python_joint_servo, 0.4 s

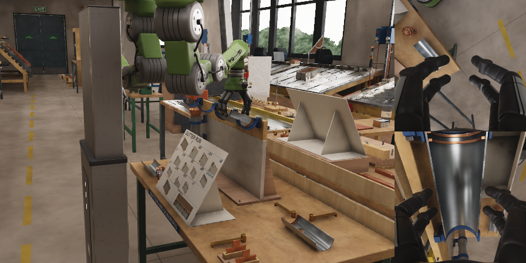R joints -43 16 71 20 130 135 -6, 461 158 368, 0 0 -100, -100 1 0, 81, tips 18 -50 147, 18 47 147, -18 48 147, -18 -48 147. L joints 97 -23 87 50 116 152 -16, 32 591 352, 0 0 -100, -82 57 0, 33, tips 19 24 146, 18 -25 147, -18 -24 147, -18 24 147. Torso joints 820. Base. Camera -300 -1245 647, 38 90 -22, 92 -38 2
right.servo_j([-0.749, 0.273, 1.235, 0.345, 2.270, 2.348, -0.110])
right.gripper.move(0.081)
right.move_thumb(0.018, -0.050, 0.147)
right.move_index(0.018, 0.047, 0.147)
right.move_middle(-0.018, 0.048, 0.147)
right.move_ring(-0.018, -0.048, 0.147)
left.servo_j([1.694, -0.399, 1.517, 0.880, 2.022, 2.661, -0.279])
left.gripper.move(0.033)
left.move_thumb(0.019, 0.024, 0.146)
left.move_index(0.018, -0.025, 0.147)
left.move_middle(-0.018, -0.024, 0.147)
left.move_ring(-0.018, 0.024, 0.147)
torso.move(0.820)
base.move(0.000, 0.000, 0.000)

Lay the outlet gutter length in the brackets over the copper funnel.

right.servo_j([-0.672, 0.282, 1.343, 0.263, 2.198, 2.456, -0.237])
right.gripper.move(0.095)
right.move_thumb(0.018, -0.056, 0.147)
right.move_index(0.018, 0.055, 0.146)
right.move_middle(-0.018, 0.055, 0.147)
right.move_ring(-0.018, -0.055, 0.146)
left.servo_j([1.693, -0.403, 1.520, 0.882, 2.021, 2.662, -0.279])
left.move_index(0.018, -0.026, 0.147)
left.move_middle(-0.018, -0.023, 0.146)
